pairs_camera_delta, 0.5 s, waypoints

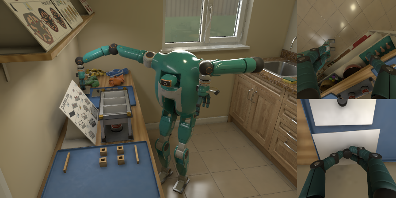R -563 -100 1846, 1 90 43, 18 42 -89, 13, tips 0 -15 144, 12 14 146, -12 16 146. L 300 55 1194, 1 90 43, -57 36 -74, 100, tips 0 59 145, 12 -58 147, -12 -58 147. Base. Camera 775, -1 -90 -43

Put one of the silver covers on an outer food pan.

R: position x=+79 y=-40 z=-164 rotation rx=-0.3 ry=-17.2 rz=-8.6 grip=-13 thumb thumb_x=+0 thumb_y=+14 thumb_z=-6 index index_x=+0 index_y=-11 index_z=-4 middle middle_x=+0 middle_y=-11 middle_z=-4 | L: position x=+0 y=+0 z=+0 grip=+1 thumb thumb_x=+0 thumb_y=+0 thumb_z=+0 index index_x=+0 index_y=+0 index_z=+0 middle middle_x=+0 middle_y=+0 middle_z=+0 | base forward=+0 left=+0 turn_left=+0.0
